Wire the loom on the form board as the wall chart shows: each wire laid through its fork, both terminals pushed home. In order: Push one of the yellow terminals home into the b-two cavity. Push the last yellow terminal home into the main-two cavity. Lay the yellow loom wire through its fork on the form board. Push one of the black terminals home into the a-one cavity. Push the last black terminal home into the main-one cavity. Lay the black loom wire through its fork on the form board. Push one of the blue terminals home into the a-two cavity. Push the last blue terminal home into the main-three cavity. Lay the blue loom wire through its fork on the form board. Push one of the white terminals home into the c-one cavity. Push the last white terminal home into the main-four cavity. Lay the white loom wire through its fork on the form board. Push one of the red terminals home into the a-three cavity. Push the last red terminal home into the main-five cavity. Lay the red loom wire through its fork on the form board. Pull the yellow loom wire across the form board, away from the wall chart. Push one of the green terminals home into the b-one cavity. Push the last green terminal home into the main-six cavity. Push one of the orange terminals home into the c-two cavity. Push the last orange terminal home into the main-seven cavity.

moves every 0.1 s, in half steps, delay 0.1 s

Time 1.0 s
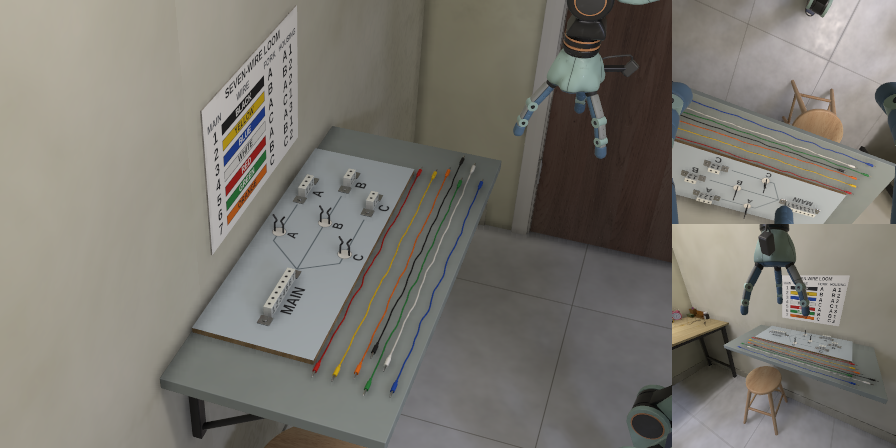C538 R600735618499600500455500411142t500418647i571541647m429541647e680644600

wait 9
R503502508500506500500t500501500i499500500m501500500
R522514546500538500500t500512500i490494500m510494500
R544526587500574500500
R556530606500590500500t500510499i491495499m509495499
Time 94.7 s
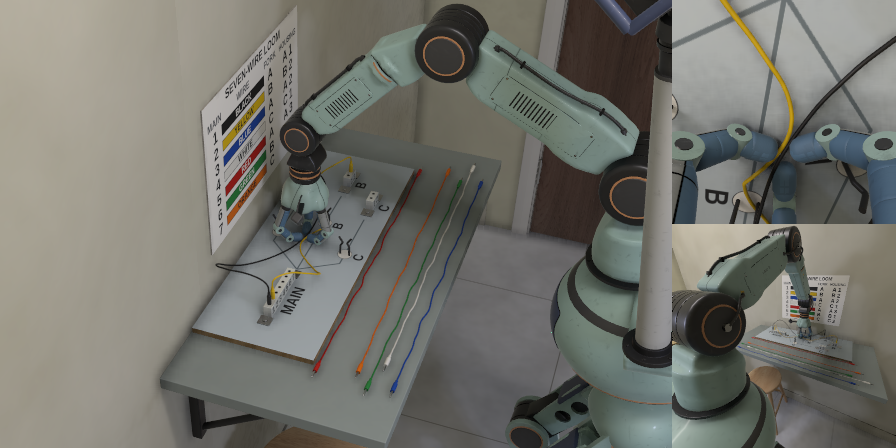C538 R486815639500600500421500561011t500487632i511507632m488507632e547695617

Rt500504500i496497500m504497500
Rt500505500i496497500m504497500
Rt500505500i495497500m504497500
Rt500501500i499499500m505497500
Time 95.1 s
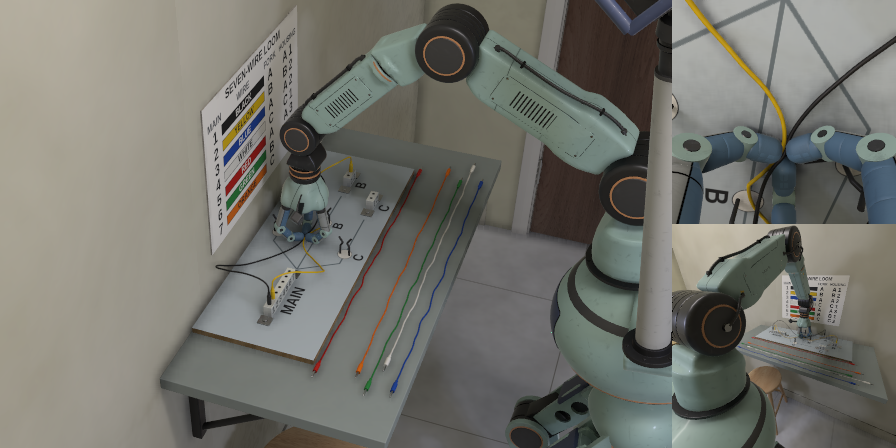C538 R486814639499600500421499561005t500490633i509505633m491505633e547694617

R502506499t500500499m503498499
Rt500504498i495497497m504498497
Rt500506496i493496495m506497495
Rt500506497
R501488502
R501458504
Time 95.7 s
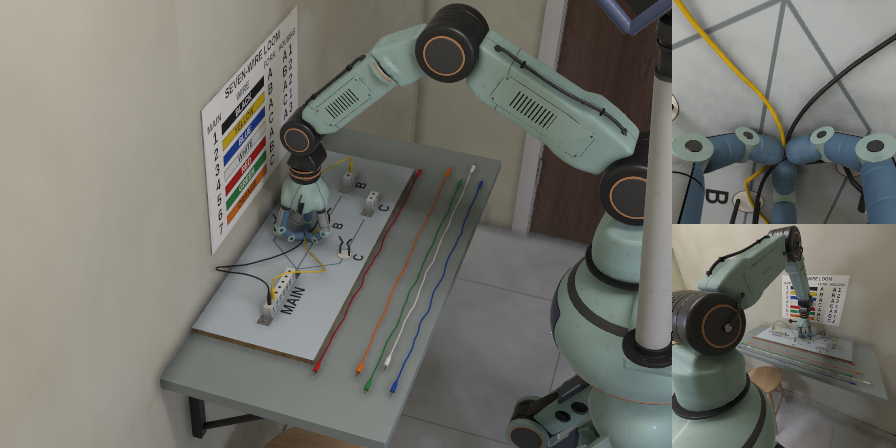C538 R486815639499600500421499561002t500491633i508505633m493505633e547694617

R499434506i494496496
R500428507
R491436501500496500500
R477450492502488503500
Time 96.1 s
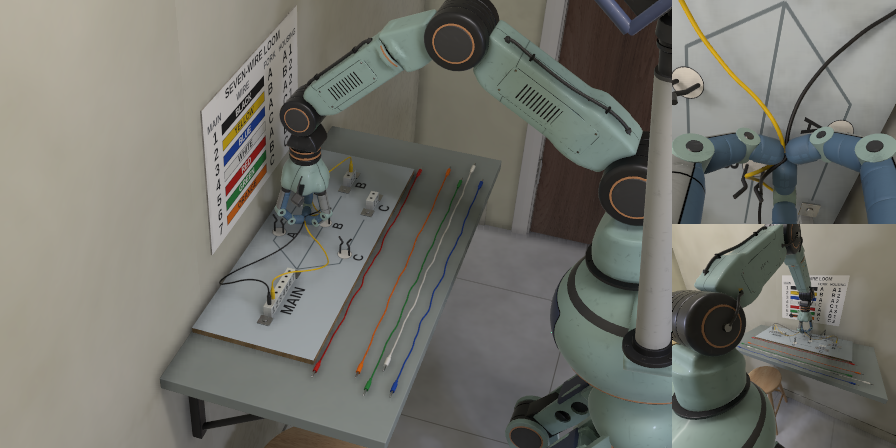C538 R487803641499600500421499561002t500491633i508505633m493505633e551688616

R460468477506476508500
R442486462507464514500
R437504458507464514500
R444516461505472511500
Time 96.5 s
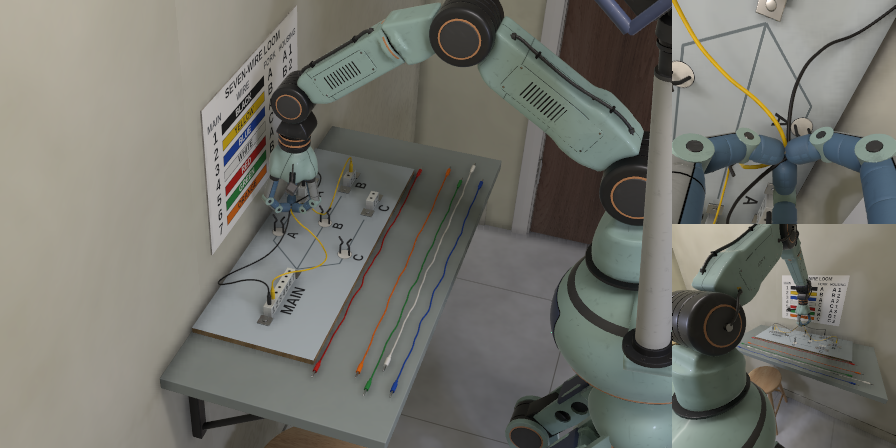C538 R478795636493600503411492546002t500492633i508505633m493505633e551685612

R452526470503482508500
R464534476
R476530483
R490514492
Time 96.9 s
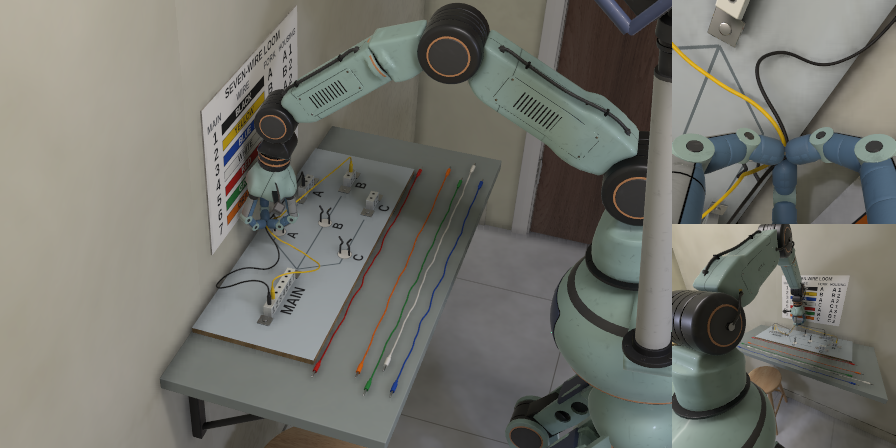C538 R467800629487599504406486532002t500492633i508505633m493505633e546691609

hold
R499500498
hold
hold
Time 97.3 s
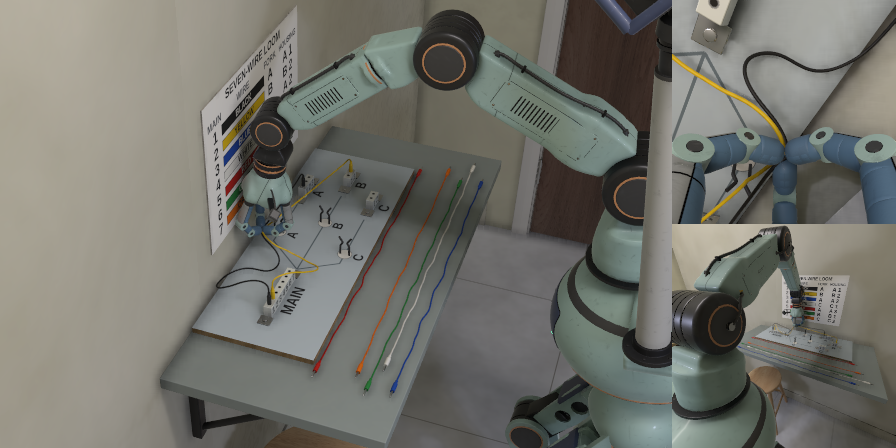C538 R466802628487599504406486532002t500492633i508505633m493505633e545693609

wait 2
R500502500
R500514500
R500528500
R500534500
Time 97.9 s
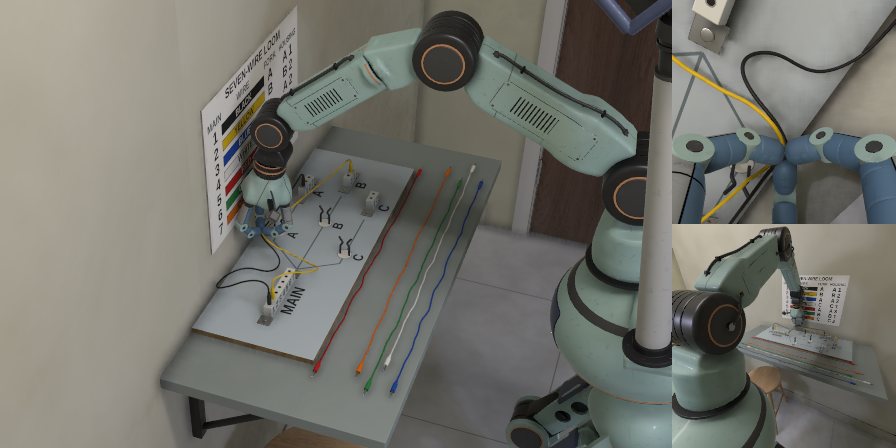C538 R466803628487599504406486532002t500492633i508505633m493505633e545694609

R500532500
R502532503
R502530506
R505522514
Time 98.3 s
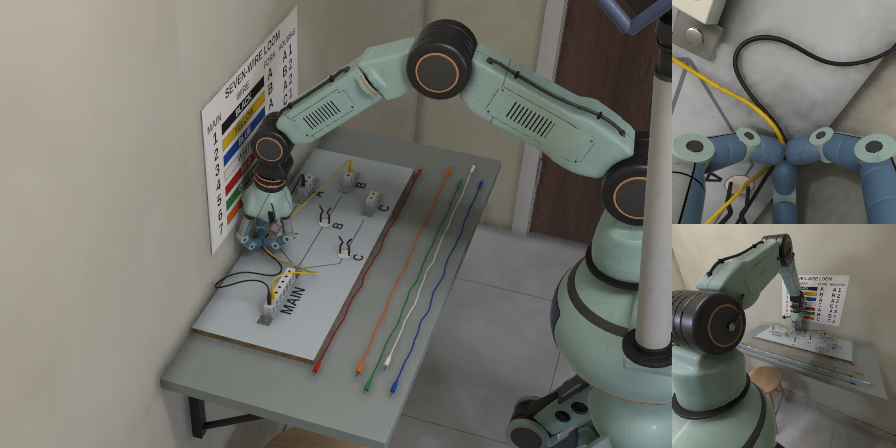C538 R466811628487599504406486532002t500492633i508505633m493505633e543698609

R506512520
R506506515
R503502505
hold
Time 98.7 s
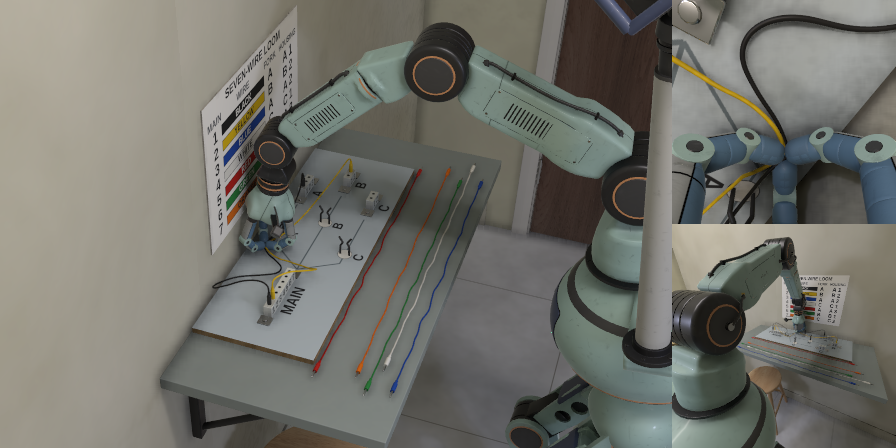C538 R467814632486599504406486532002t500492633i508505633m493505633e542700611

hold
Rt500504498m505496497
Rt500500498i498498497m501498497
Rt500494499i504502498m495502499
Rt500490500i508504499m491505500
Rt500491501i508504501m491505501
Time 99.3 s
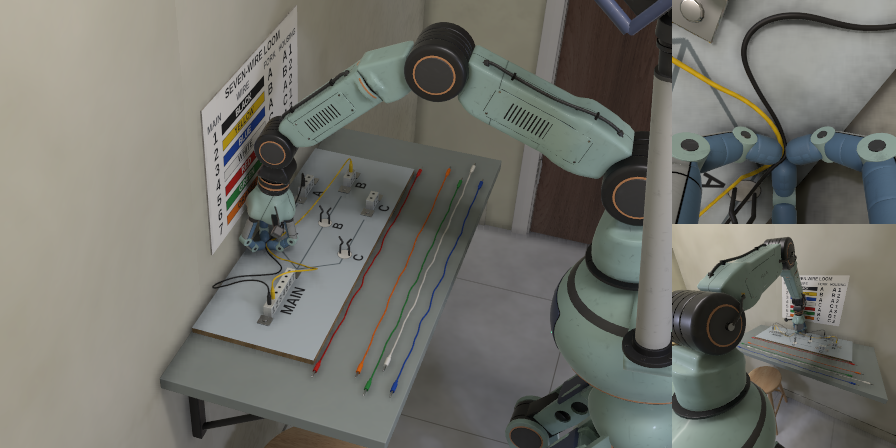C538 R467814632487599504406486532007t500488632i510506632m491506631e542700611

Ri506503501
Rm498501500
hold
R500494500
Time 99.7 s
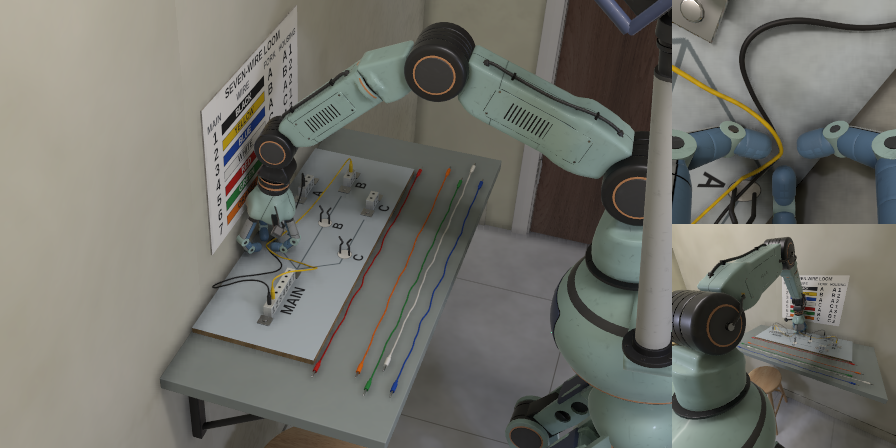C538 R467814632487599504406486532022t500481632i517510633m484510633e542700611

R503460501t500499500
R507424503
R520406508500502500500
R531408513499506498500i499500500
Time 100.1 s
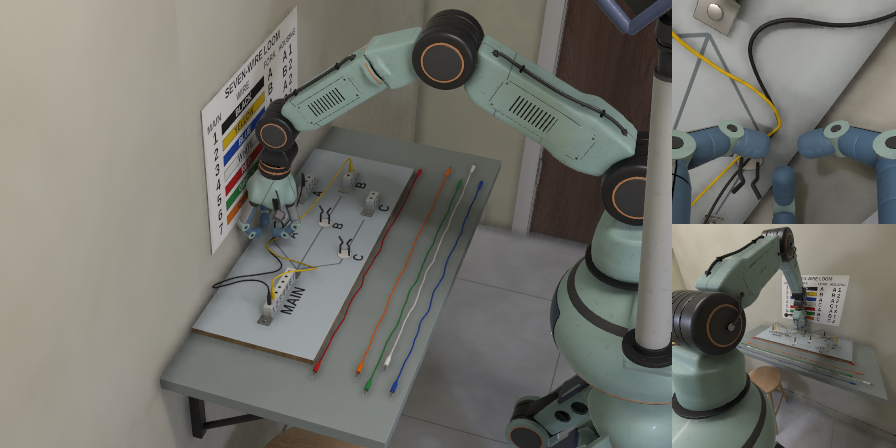C538 R468803632486599504407486532023t500480632i517510633m484510632e545694611

R532424514497524499500t500501500
R529448514496546498500
R524472510492568496500
R520490508491584497500
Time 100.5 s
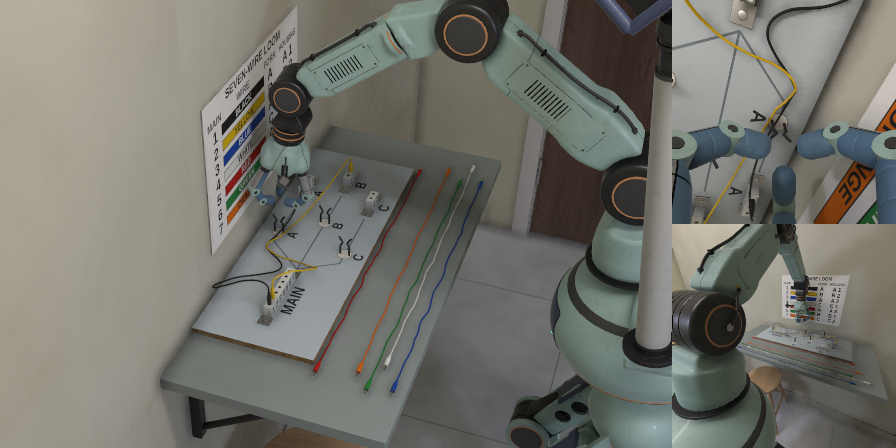C538 R475788635488599505418487556022t500481632i516510633m484510632e553682610

R515498507491588497500
R515500507489590498500
R516502509491590497500
R519500506493590497500
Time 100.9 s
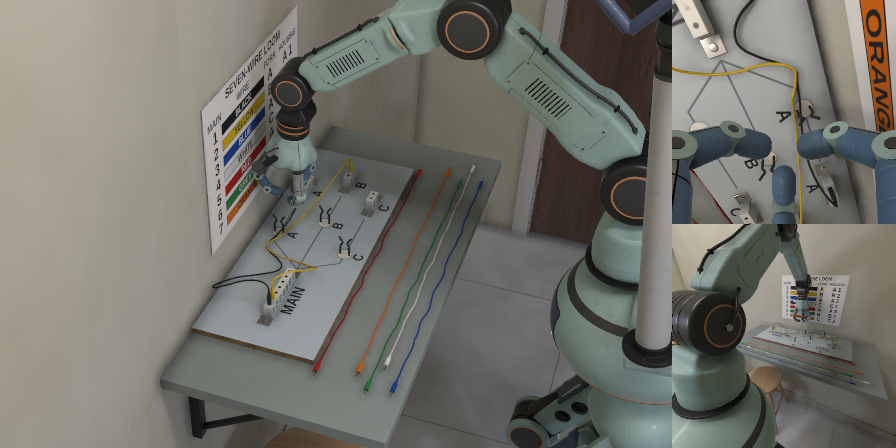C538 R479787637493600503471495596022t500481632i516510633m484509632e554681611

R530500501495590496500
R542500498495588496500
R542500500495588496500
R533500506497584495500
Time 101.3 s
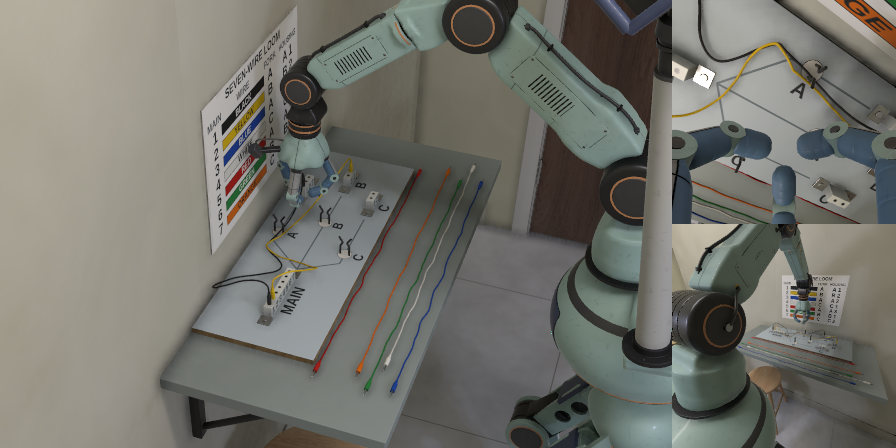C538 R486788637497600502538500592022t500481632i516510633m484509632e556679612

R529500524497566495500
R525498536498546497500
R514500524499524498500
R506500508
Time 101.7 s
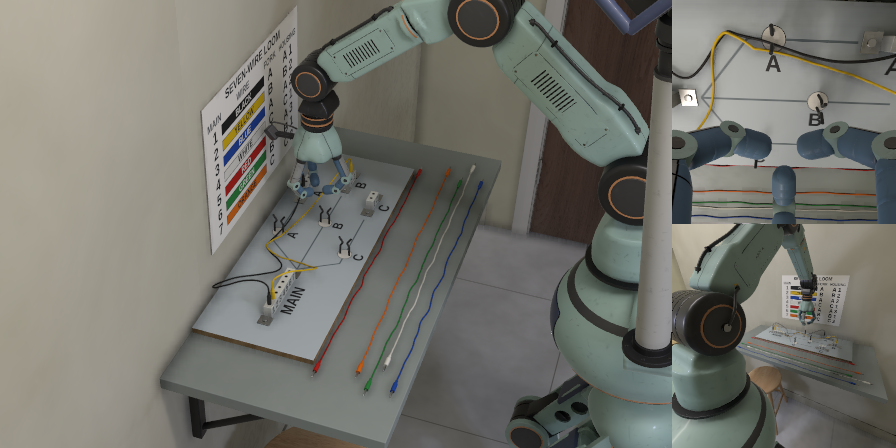C538 R493787642500600500575500566022t500481632i516510633m484510632e559677614

hold
hold
R496514505500468500500i500499500
R491528511500436500500t500502499i497498498m503498498
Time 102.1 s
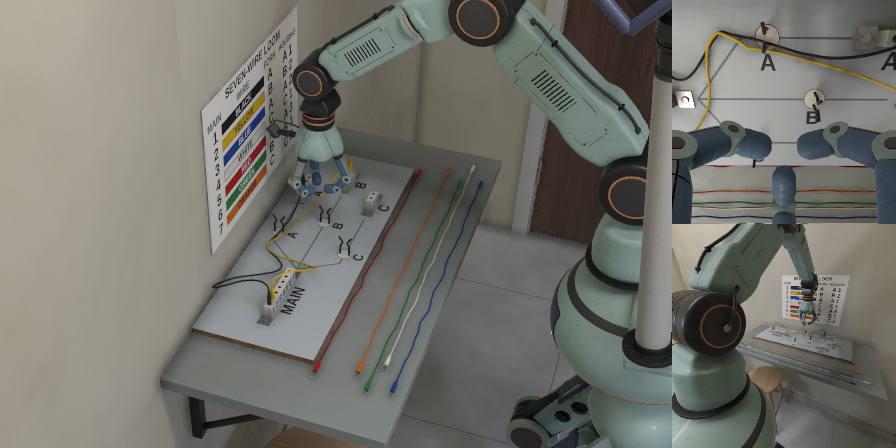C538 R493788643500600500573500568022t500481632i516510633m484509632e559677615

R486534515500424500500t500499500i500499500m501500500
R481534515500424500500t500502499i497498499m503498499
R474532518498426501500t500504498i495497497m505497497
R470532521498426501500t500505497i493497496m506496496
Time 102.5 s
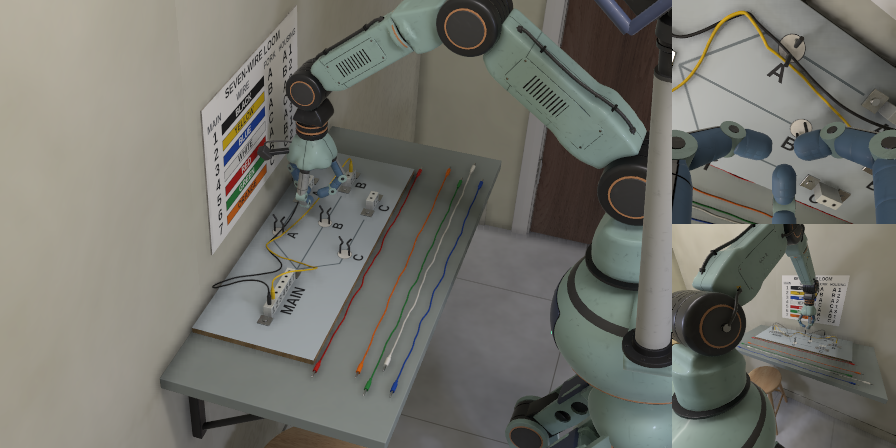C538 R489795646500600500525500597017t500482632i514508632m486508631e555683617

R470532521500426500500t500499502i502501502m498501502
R474530518501430502500
R485518510501456502500t500497502
hold
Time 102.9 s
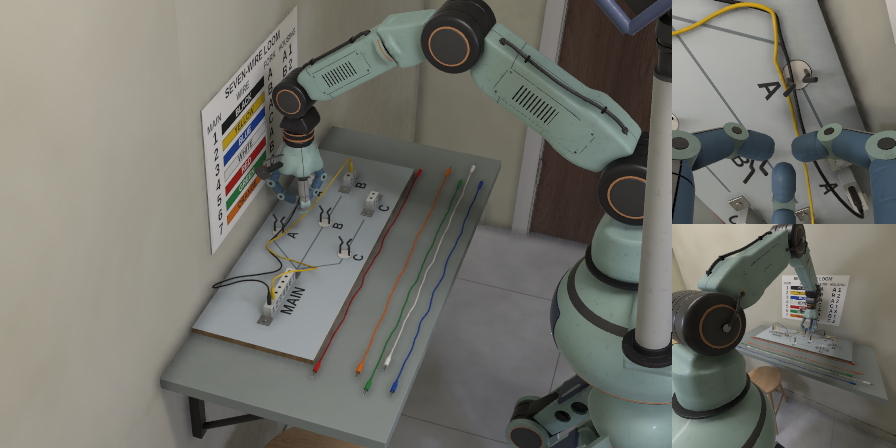C538 R483802650500600500473500596017t500483633i514508632m486508632e550692620

Ri501501500
hold
R501502502500502500500
R513510505498512501500
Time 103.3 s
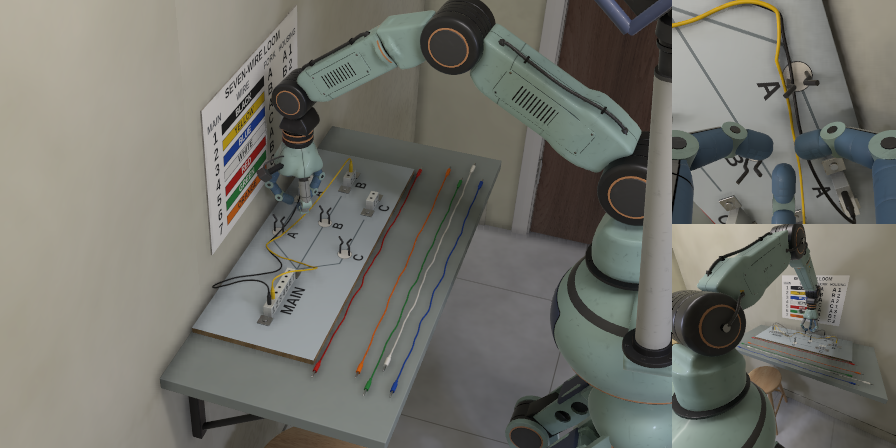C538 R483802650500600501471499596019t500482632i515509633m485508633e550693620

R523520508498522501500
R517528507500516500500
R505532504
R495532503
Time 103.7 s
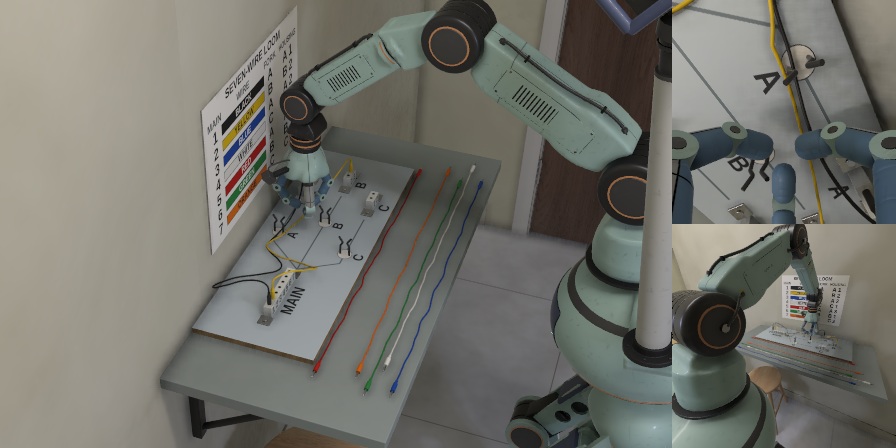C538 R486806652500600500482500598019t500482632i515509633m485508633e550693622

R492526506
R492522506
R492520506
R493520505
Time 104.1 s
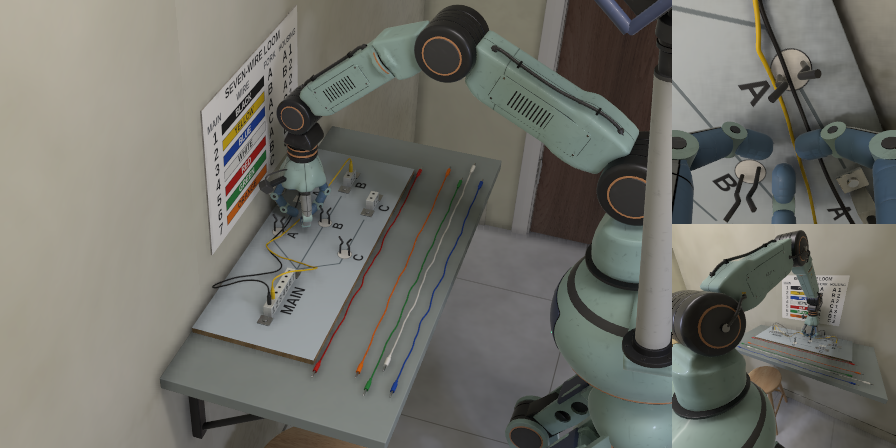C538 R485812653500600500482500598019t500482632i515509633m485508633e548698623

R497520502
hold
hold
Rt500505500i497498501m504498500
hold
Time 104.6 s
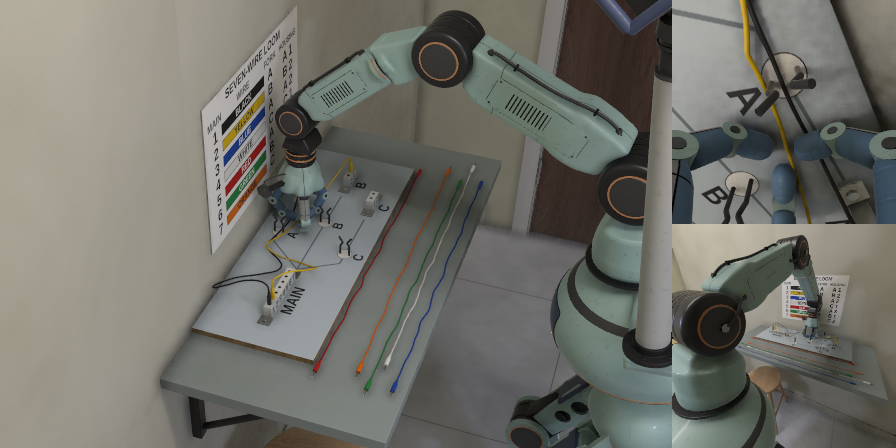C538 R484815653500600500482500598018t500482632i515509632m485508632e547701624

Rt500505500i496498500m504498500
Rt500504500i496498500m504498500
R502504499t500504500i496498500m504498500
Rt500504500i496498500m504498500
